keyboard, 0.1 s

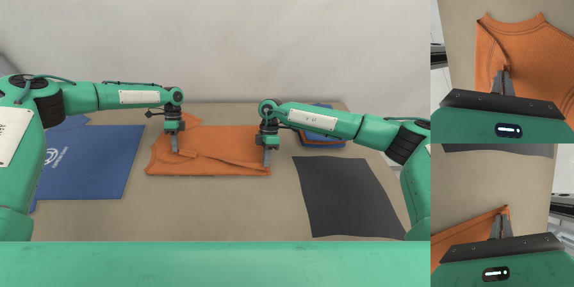R 195 577 351, 0 82 -57, 1 -57 -82, 4. L -166 580 424, 0 82 -58, -1 58 82, 4. Base. Head 0 52. Camera 1407, 0 79 61, 100 0 0

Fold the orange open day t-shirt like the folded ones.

R> r1 w1 z10 L> r1 z15
